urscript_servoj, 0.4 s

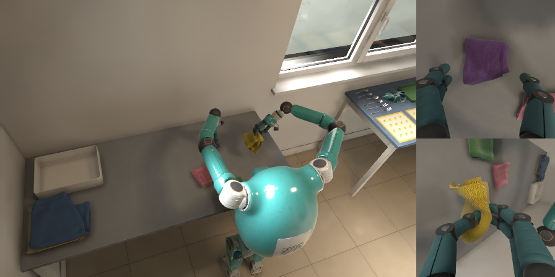R joints 78 70 -63 102 123 -61 -49, 457 -118 242, 0 66 -75, 0 75 66, 7, tips 0 -15 144, 12 11 147, -12 9 147. L joints 89 25 -78 42 -92 80 -133, 617 113 85, 5 2 -100, -98 -21 -5, 125, tips 0 72 146, 12 -70 146, -12 -70 146. Torso joints 486. Base. Camera -551 632 1567, 60 -26 -76, -32 -95 7
servoj([1.3649, 1.2269, -1.0967, 1.7840, 2.1424, -1.0699, -0.8508]) # right
rq_move(240) # right
set_thumb([0.000, -0.015, 0.144]) # right
set_index([0.012, 0.011, 0.147]) # right
set_middle([-0.012, 0.009, 0.147]) # right
servoj([1.5519, 0.4309, -1.3604, 0.7285, -1.6081, 1.3982, -2.3236]) # left
rq_move(3) # left
set_thumb([0.000, 0.072, 0.146]) # left
set_index([0.012, -0.070, 0.146]) # left
set_middle([-0.012, -0.070, 0.146]) # left
set_torso([0.486])
set_base([0.000, 0.000, 0.0000])

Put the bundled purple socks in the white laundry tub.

servoj([1.3641, 1.2277, -1.0955, 1.7841, 2.1437, -1.0701, -0.8540]) # right
rq_move(254) # right
set_thumb([0.000, -0.002, 0.139]) # right
set_index([0.012, -0.002, 0.141]) # right
set_middle([-0.012, -0.003, 0.141]) # right
servoj([1.5338, 0.2165, -1.3527, 0.2998, -1.5797, 1.3796, -2.5555]) # left
set_thumb([0.000, 0.071, 0.146]) # left
set_index([0.012, -0.071, 0.146]) # left
set_middle([-0.012, -0.071, 0.146]) # left
